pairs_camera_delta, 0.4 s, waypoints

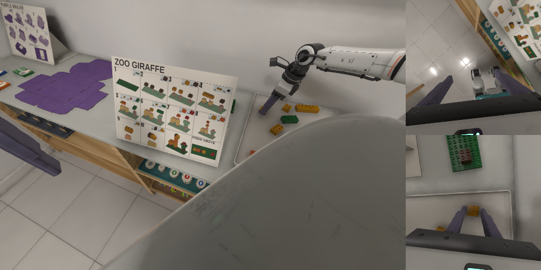R 282 -121 693, -20 50 84, 55 -65 52, 45. L -277 78 196, 0 62 78, 80 -47 37, 128. Base. Head -37 52. Camera 497, 0 -62 -78

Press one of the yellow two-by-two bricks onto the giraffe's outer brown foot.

R: position x=+0 y=-1 z=-1 rotation rx=+0.0 ry=+0.1 rz=+0.0 grip=-25 | head pan=+0.1 tilt=+0.0
